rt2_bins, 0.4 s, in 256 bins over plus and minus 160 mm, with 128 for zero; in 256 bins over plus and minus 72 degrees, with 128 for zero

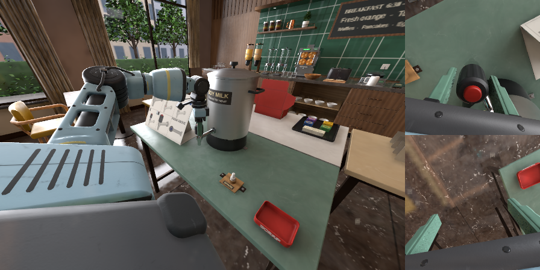R 448 -113 355, 0 0 -100, 0 100 0, 110. L 459 585 158, 0 1 -100, 38 93 1, 53. Camera 184 78 474, 43 74 -51, 86 -50 0

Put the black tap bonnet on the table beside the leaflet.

0 128 128 128 128 128 128 0 128 128 127 127 129 48 133
